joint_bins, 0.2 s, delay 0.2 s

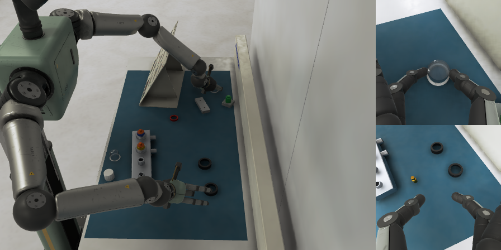R joints 53 71 -71 104 -42 15 139, 523 -237 1041, 24 67 -71, 94 -34 1, 46, tips 0 -32 144, 23 102 129, 0 31 146, -23 102 129. L joints 78 33 -126 56 -52 -35 -85, 662 532 928, 33 67 -67, 89 -46 -2, 35, tips 0 27 145, 23 -100 131, 0 -26 146, -23 -100 131. Torso joints 906. Base. Camera 583 -1103 2095, -3 75 -66, 100 2 -1

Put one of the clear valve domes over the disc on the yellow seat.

128 128 128 128 128 128 128 93 128 128 128 128 128 128 128 128 128 128 128 128 137 138 134 143 122 127 137 40 128 128 128 128 129 129 128 128 128 128 133 131 128 128 128 128
